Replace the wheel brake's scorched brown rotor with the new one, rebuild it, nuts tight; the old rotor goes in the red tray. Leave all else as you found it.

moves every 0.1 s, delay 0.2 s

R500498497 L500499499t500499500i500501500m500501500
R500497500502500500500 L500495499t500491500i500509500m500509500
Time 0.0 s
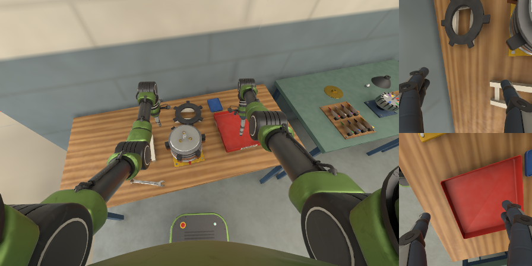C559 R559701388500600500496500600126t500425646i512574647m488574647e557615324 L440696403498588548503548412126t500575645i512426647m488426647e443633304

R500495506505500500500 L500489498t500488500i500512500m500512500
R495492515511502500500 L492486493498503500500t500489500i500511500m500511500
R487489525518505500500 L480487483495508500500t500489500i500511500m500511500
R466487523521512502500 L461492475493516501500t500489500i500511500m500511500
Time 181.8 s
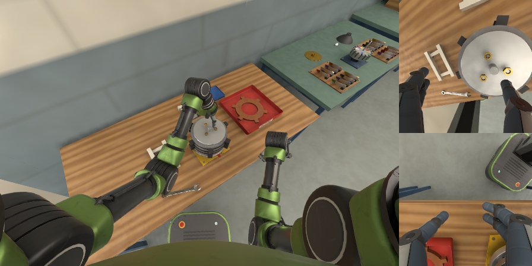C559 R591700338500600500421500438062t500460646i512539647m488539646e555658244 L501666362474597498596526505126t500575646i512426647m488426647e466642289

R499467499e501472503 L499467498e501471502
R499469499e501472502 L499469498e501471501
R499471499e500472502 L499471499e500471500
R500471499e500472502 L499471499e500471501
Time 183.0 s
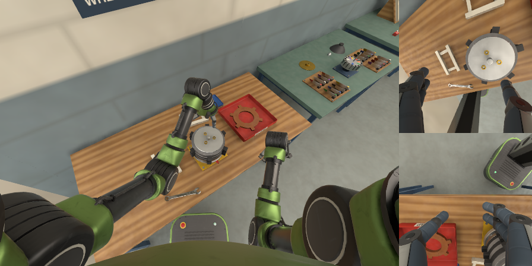C559 R591701338500600500421500438062t500460646i512539647m488539646e555658245 L501667362474597499596526505126t500575646i512426647m488426647e466642289

hold
hold
L499506498
L499515498
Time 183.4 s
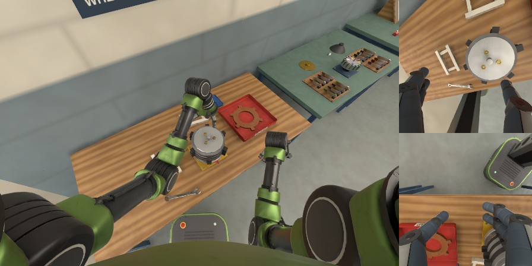C559 R591700338500600500421500438062t500460646i512539647m488539646e555658244 L501667362474597498596526505126t500575646i512426647m488426647e466642289

L498532499
L498546499
L498556499501500500500
L498558499
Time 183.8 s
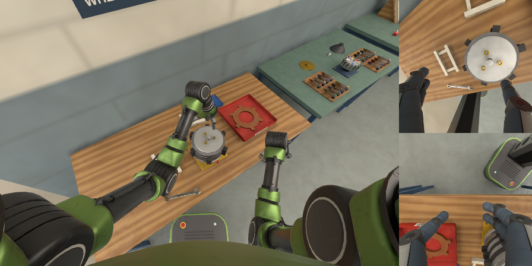C559 R591700338500600500421500438062t500460646i512539647m488539646e555658244 L501675362474597498596526505126t500575646i512426647m488426647e465643287

L499549499
L499537498
L499521499
hold
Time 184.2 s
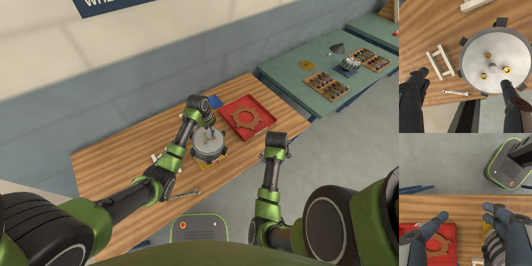C559 R591700338500600500421500438062t500460646i512539647m488539646e555658244 L501692363474597499596526505126t500575646i512426647m488426647e464646284

L499503499
hold
hold
hold
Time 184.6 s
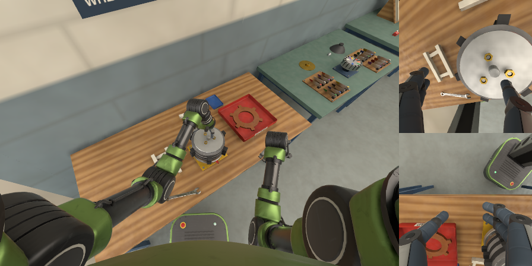C559 R591700338500600500421500438062t500460646i512539647m488539646e555658244 L501694363474597499596526505126t500575646i512426647m488426647e464646283

L499505499500501500500
L499511503
L503513516
L507510529
L508513526
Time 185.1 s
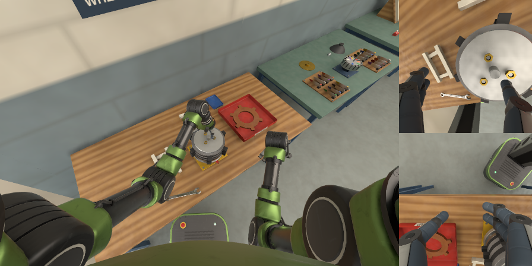C559 R591700338500600500421500438062t500460646i512539647m488539646e555658245 L501697365474597499596526504126t500575646i512426647m488426647e464645285

L507516515
L508514499
L510507488
L509502482
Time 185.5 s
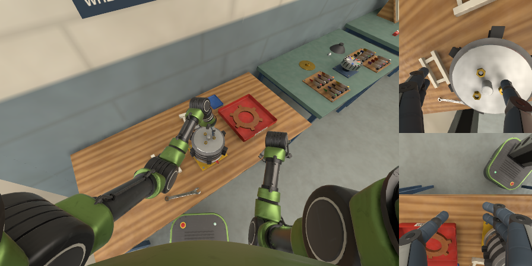C559 R591700338500600500421500438062t500460646i512539647m488539646e555658244 L504701370474596499596526504126t500575646i512426647m488426647e466641290

L505500480
L499500479
L491499480499502500500t500496501
L484500487t500494502
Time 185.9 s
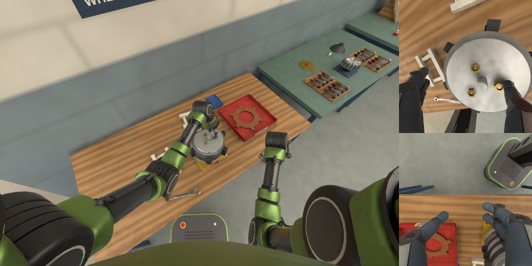C559 R591700337500600500421500438062t500460646i512539647m488539646e555658244 L506702366474597500596526505126t500580644i512426647m488426647e466643286

L480498494t500492503
L482491498t500490504
L487483503t500489505
L496485517t500490505
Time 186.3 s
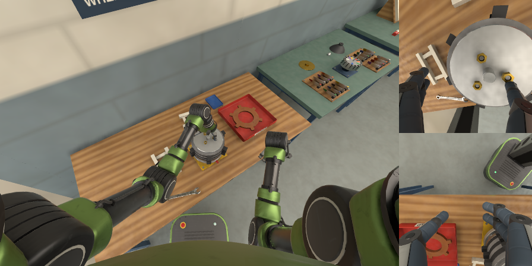C559 R591700338500600500421500438062t500460646i512539647m488539646e555658245 L502701363475597499597525503126t500579643i512426647m488426647e464646284

L504493529
L508506526t500501500
L508514514t500503499
L509513498t500504498
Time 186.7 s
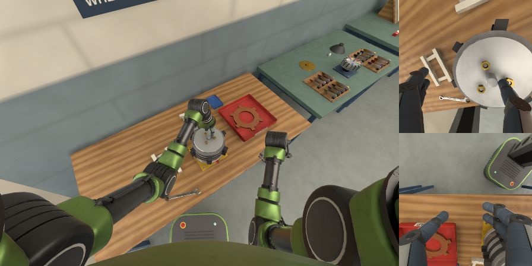C559 R591700338500600500421500438062t500460646i512539647m488539646e555658244 L503699370474597499596526504126t500571647i512426647m488426647e466642289

L510507488
L508502482t500502499
L505500480
L499500478
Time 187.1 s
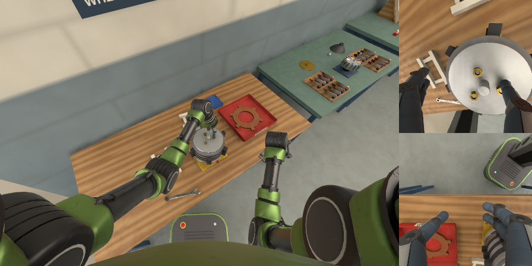C559 R591700338500600500421500438062t500460646i512539647m488539646e555658244 L505702369474597500596526505126t500573646i512426647m488426647e467642289

L492500478
L484500485t500495502
L481499493t500493503
L482491498t500491504
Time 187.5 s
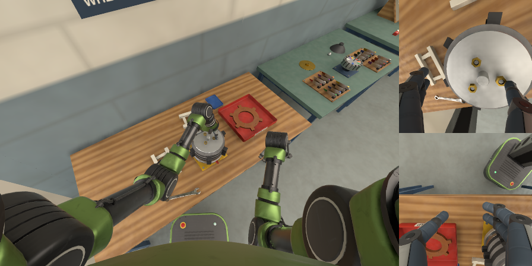C559 R591700338500600500421500438062t500460646i512539647m488539646e554658244 L505702363474597500597526504126t500581643i512426647m488426647e464645284

L487484503t500490505
L496485517t500490504
L504493529
L508506526t500501500
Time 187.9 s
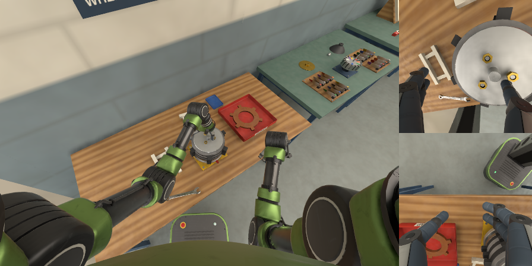C559 R592700338500600500421500438062t500460646i512539647m488539646e556658245 L502698365474597499597526503126t500572647i512426647m488426647e464645285

L508514514t500503499
L509513498t500504499
L510507488t500502499
L508502483
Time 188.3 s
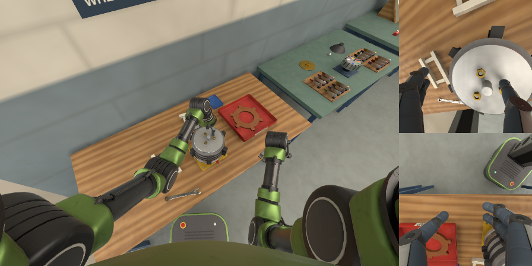C559 R591700338500600500421500438062t500460646i512539647m488539646e555658244 L504702370474597499596526504126t500574646i512426647m488426647e466641290

L504500480t500501499
L499500478
L492500479
L485500486t500495503
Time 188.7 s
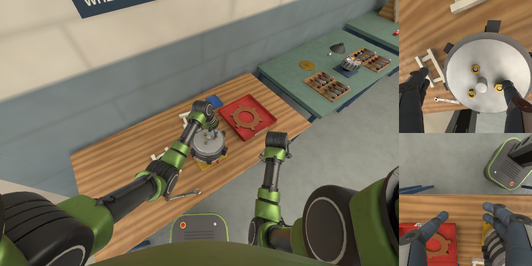C559 R591700337500600500421500438062t500460646i512539647m488539646e555658243 L506702365474597500597526505126t500581643i512426647m488426647e466643286

L481499493499501500500t500492504
L482491498t500491504
L486484500t500488505
L491484501t500488505
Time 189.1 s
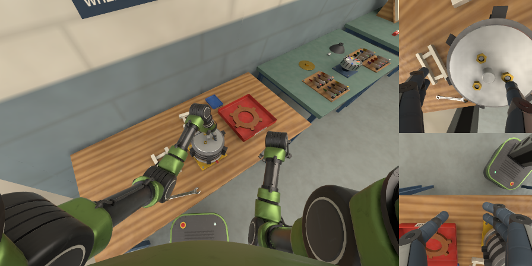C559 R591700338500600500421500438062t500460646i512539647m488539646e555658245 L502701363475597499597525503126t500578644i512426647m488426647e464646285

Lt500494502
Lt500502500
Lt500504499
L499498498t500504499
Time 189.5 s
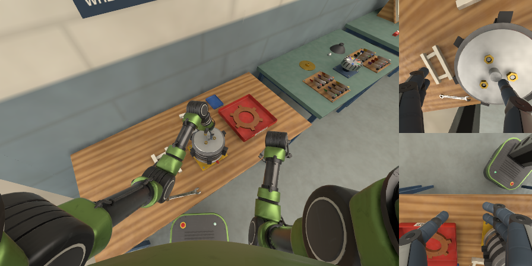C559 R591700338500600500421500438062t500460646i512539647m488539646e555658244 L501698363474597499597526504126t500573647i512426647m488426647e464646283

Lt500502499
L501500508
L505502523
L508507528
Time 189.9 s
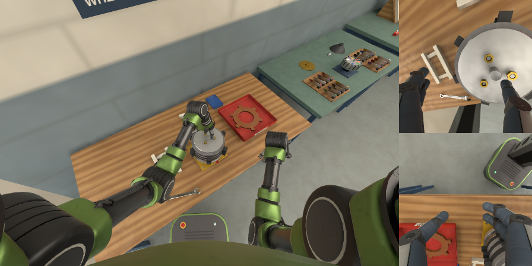C559 R591700338500600500421500438062t500460646i512539647m488539646e555658245 L501698363474597499597526504126t500575646i512426647m488426647e464646284

L508513521
L508515506
L510511493
L510505485
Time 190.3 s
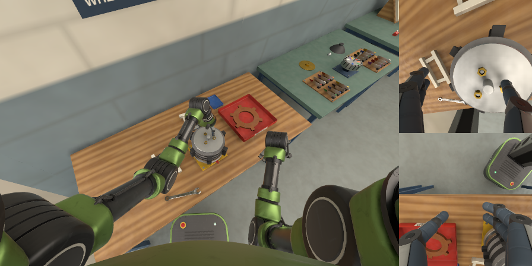C559 R591700338500600500421500438062t500460646i512539647m488539646e555658244 L504702370474597499596526504126t500575646i512426647m488426647e466641290

L507501481
L502500479
L495500478
L488500483t500495502
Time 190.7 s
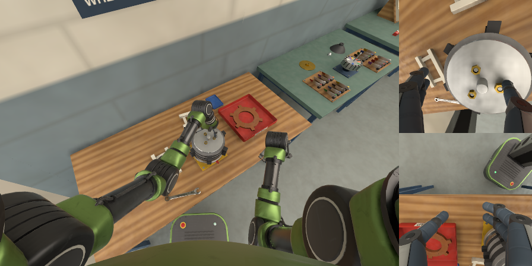C559 R591700337500600500421500438062t500460646i512539647m488539646e555658244 L506702366474597499597526505126t500579644i512426647m488426647e467643287

L482500490t500493503
L481495496t500491504
L484487500t500489504
L491484510t500489505
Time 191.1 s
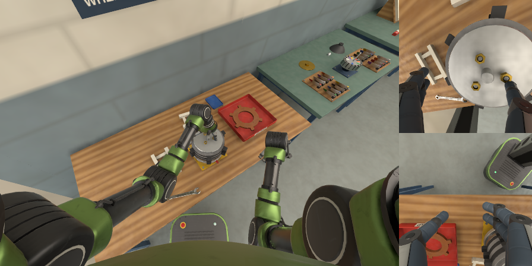C559 R591700338500600500421500438062t500460646i512539647m488539646e555658245 L502702363475597499597525503126t500579644i512426647m488426647e464646284

L501489524t500493503
L507499528t500499500
L508509520t500502499
L508513505t500504498
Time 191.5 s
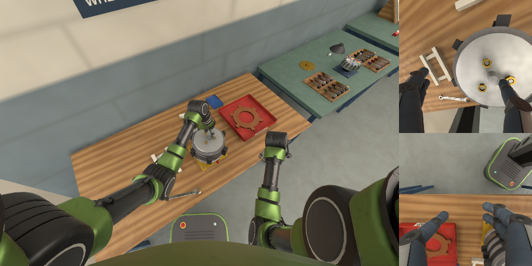C559 R592700338500600500421500438062t500460646i512539647m488539646e555658245 L502699368474597499597526504126t500570647i512426647m488426647e466643288

L510510493t500504499
L509504485
L507501481
L502501479
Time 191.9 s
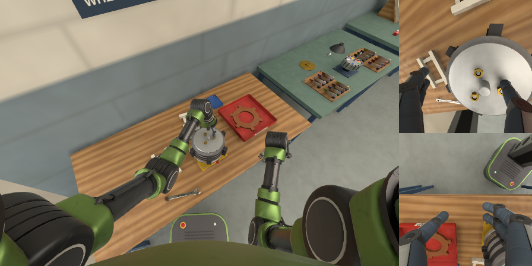C559 R591700338500600500421500438062t500460646i512539647m488539646e555658244 L505702369474597500596526505126t500574646i512426647m488426647e467642289

L496501477
L488500482
L482500490t500493503
L481495496t500492503
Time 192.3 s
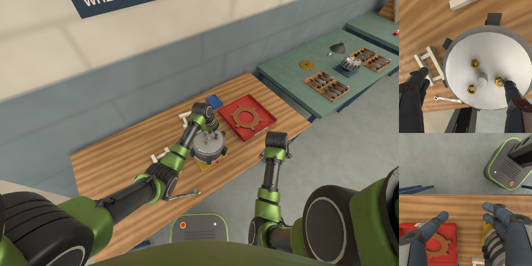C559 R591700338500600500421500438062t500460646i512539647m488539646e554658244 L505702363475597499597525504126t500581643i512426647m488426647e465645285

L484487500t500491504
L491484510t500490504
L501490524t500493502
L507499528t500499500
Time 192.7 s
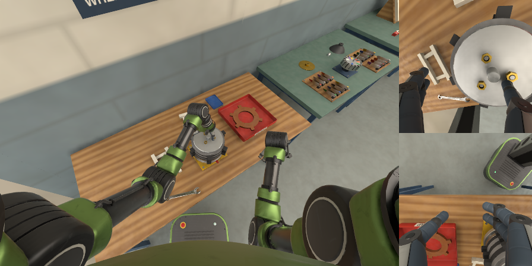C559 R591700338500600500421500438062t500460646i512539647m488539646e555658245 L501699364475597499597525503126t500572647i512426647m488426647e464646284

L508509520t500503499
L508512505t500504499
L509509492t500503499
L509504485
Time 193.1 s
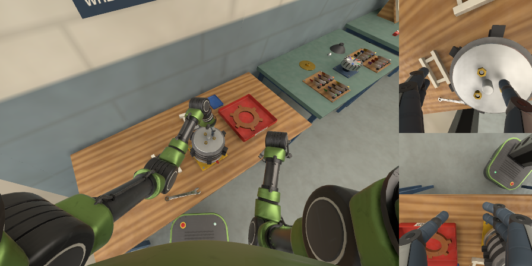C559 R591700338500600500421500438062t500460646i512539647m488539646e555658244 L503701370474597498596526504126t500574646i512426647m488426647e466641290

L507501481
L502501479
L495502478
L488502482
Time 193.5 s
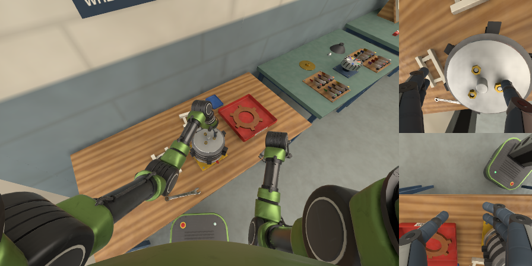C559 R591700337500600500421500438062t500460646i512539647m488539646e555658244 L507702366475597500597525506126t500578644i512426647m488426647e467643287

L482501490t500494503
L481497496t500493504
L484488499t500491504
L489485500t500489505
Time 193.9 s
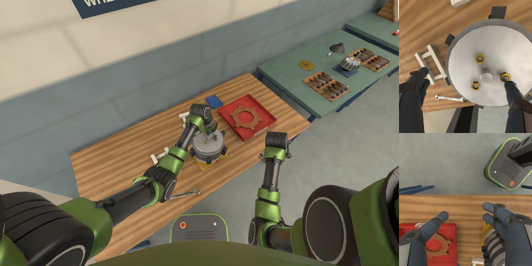C559 R591700338500600500421500438062t500460646i512539647m488539646e555658245 L503702363475597499597525504126t500581643i512426647m488426647e464646284

Lt500492503
Lt500499500
Lt500503499
Lt500504499
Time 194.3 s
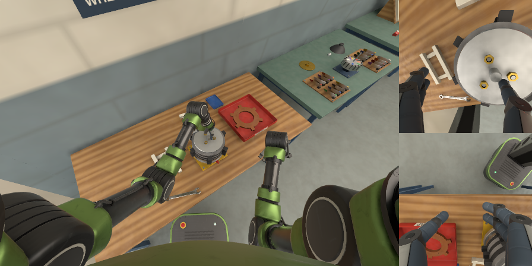C559 R592700338500600500421500438062t500460646i512539647m488539646e555658244 L501699363475597499597525504126t500571647i512426647m488426647e464646283

L499498498t500503499
L500499501
L503500515
L507503528
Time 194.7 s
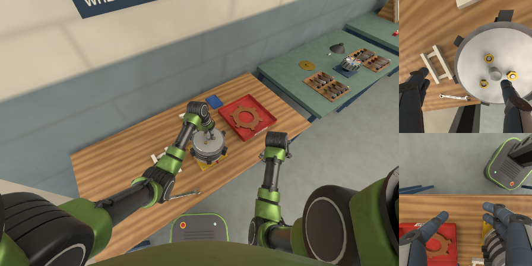C559 R591700338500600500421500438062t500460646i512539647m488539646e555658245 L501698363474597499597526504126t500575646i512426647m488426647e463646284

L508509526
L508513515
L509512499
L510507488
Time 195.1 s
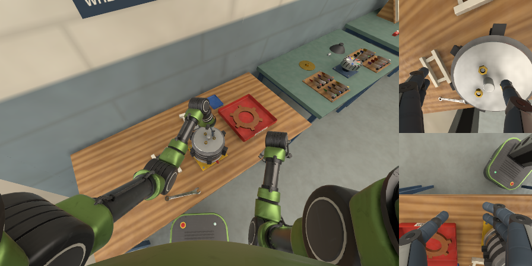C559 R591700338500600500421500438062t500460646i512539647m488539646e555658244 L503701370474597499596526504126t500575646i512426647m488426647e466641290

L509502482
L505500480
L498501478t500499500
L491501481
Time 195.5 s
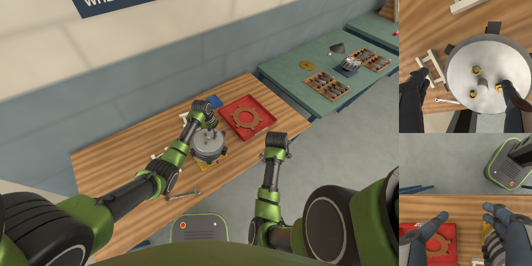C559 R591700338500600500421500438062t500460646i512539647m488539646e555658244 L506702366475597499597525505126t500579644i512426647m488426647e467643287

L484501487t500494502
L481500494t500493503
L483492498t500491504
L487486502t500490504
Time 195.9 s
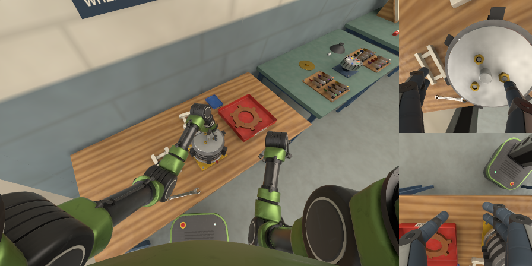C559 R591700338500600500421500438062t500460646i512539647m488539646e555658245 L503702363475597499597525504126t500580643i512426647m488426647e464646284

L497487516t500492504
L504493528t500498501
L508504526t500503499
L508512514
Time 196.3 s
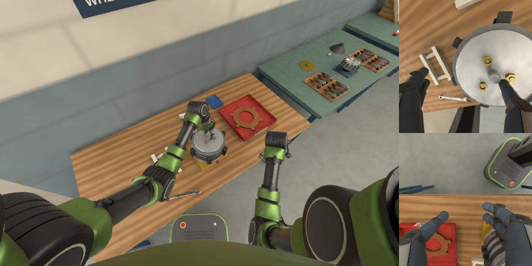C559 R592700338500600500421500438062t500460646i512539647m488539646e555658245 L502699367475597499597525504126t500571647i512426647m488426647e465644287

L509512498t500503499
L510507488
L508502482
L505500480
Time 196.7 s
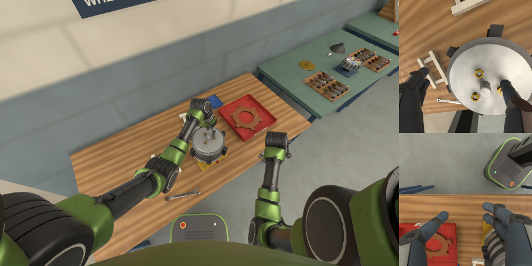C559 R591700338500600500421500438062t500460646i512539647m488539646e555658244 L505702369474597499597526504126t500574646i512426647m488426647e467641290

L498501478
L491501480
L485501487t500495502
L481500494
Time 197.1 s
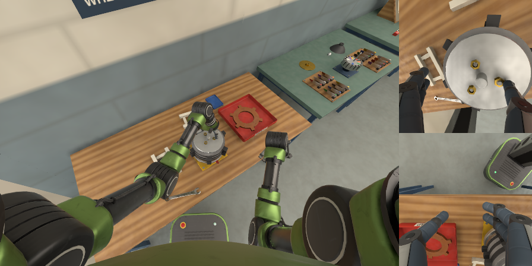C559 R591700338500600500421500438062t500460646i512539647m488539646e555658244 L505702364475597499597525504126t500580644i512426647m488426647e465644285

L483493498t500493503
L487486502t500492503
L497488515t500492503
L505493527t500499501
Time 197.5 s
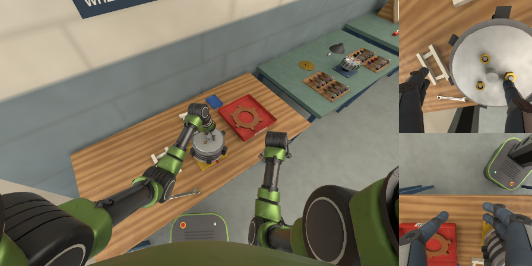C559 R591700338500600500421500438062t500460646i512539647m488539646e555658245 L501700364475597499597525504126t500574646i512426647m488426647e464646284

L508504525t500502499
L508512514t500503499
L508512499
L510507489
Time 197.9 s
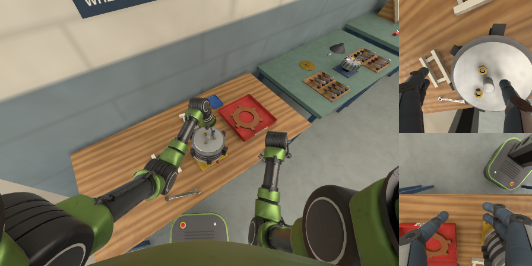C559 R591700338500600500421500438062t500460646i512539647m488539646e555658244 L503701370474597499597526504126t500574646i512426647m488426647e466641290

L508502483
L505501479
L499502477
L491502480
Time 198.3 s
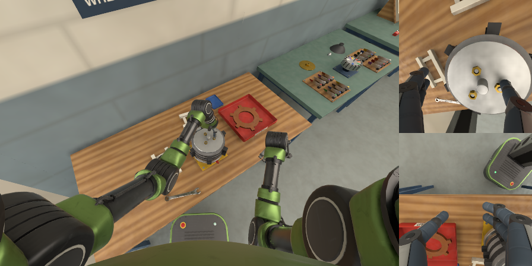C559 R592700338500600500421500438062t500460646i512539647m488539646e555658244 L506702367475597500597525505126t500577645i512426647m488426647e467643288

L485502487
L481500495t500495502
L483493499t500494503
L487486500t500493503
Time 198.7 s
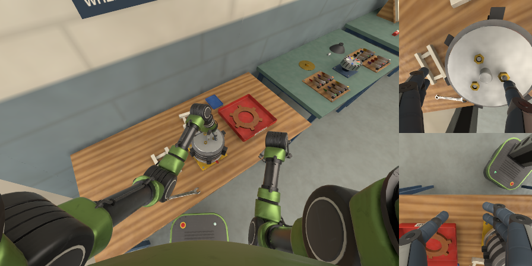C559 R591700338500600500421500438062t500460646i512539647m488539646e555658245 L503702363475597499597525504126t500579644i512426647m488426647e464646284

L492486500t500493503
Lt500498501
Lt500501499
Lt500502499
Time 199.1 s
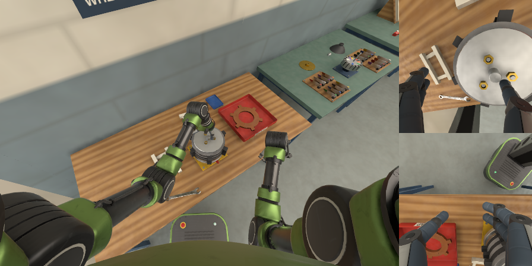C559 R591700338500600500421500438062t500460646i512539647m488539646e555658244 L501698363475597499597525504126t500573646i512426647m488426647e464646283

Lt500502499
L499499498
R499499499t500501500i500499500m500499500 L499496499
Rt500508499i500494500m500494500 L499490499
